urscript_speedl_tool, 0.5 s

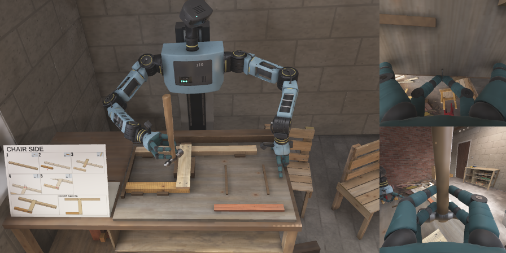R -120 843 938, 78 -1 -63, -63 -2 -78, 16, tips 19 -16 130, 19 16 131, -19 17 131, -19 -17 130. L 352 1061 1063, 8 100 0, 0 0 100, 112, tips 19 92 115, 19 -92 115, -19 -9 132, -19 7 131. Base. Camera 1083, -4 61 79, 100 6 0

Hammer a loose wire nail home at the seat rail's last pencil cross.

speedl(in_tool([0.000, 0.000, 0.000, 0.00, 0.00, 0.00]), a=5) # right
rq_move(252) # right
set_thumb([0.000, 0.000, 0.000]) # right
set_index([0.000, 0.000, 0.000]) # right
set_middle([0.000, 0.000, 0.000]) # right
set_ring([0.000, 0.000, 0.000]) # right
speedl(in_tool([-0.003, 0.000, -0.008, 0.00, 0.00, 0.00]), a=5) # left
rq_move(0) # left
set_thumb([0.000, 0.000, 0.000]) # left
set_index([0.000, 0.000, 0.000]) # left
set_middle([0.000, 0.000, 0.000]) # left
set_ring([0.000, 0.000, 0.000]) # left
set_base([0.000, 0.000, 0.000])
